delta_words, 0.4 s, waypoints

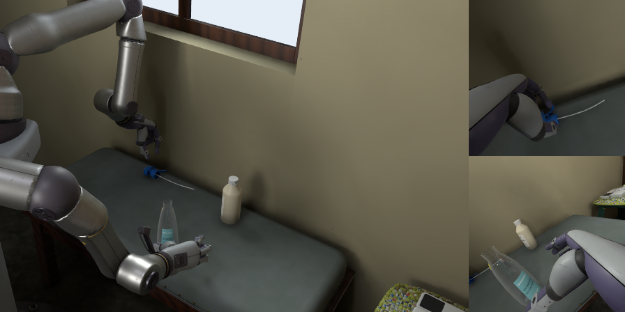R -83 901 970, -21 53 82, 97 2 24, 106, tips 16 -13 136, 28 115 137, 6 116 138, -18 116 134. L -216 873 1378, 22 96 -16, -42 -6 -91, 9, tips 17 -29 136, 24 -73 137, 5 -36 97, -11 -30 87. Camera 989, 4 53 85, 100 -7 0

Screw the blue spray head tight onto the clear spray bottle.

R right 0 close 1t500500501i500499500r500500500 L right 1 down 62 away 29 cw 2 tipright 2 open 5t500503500i500496500m500500502r500499501
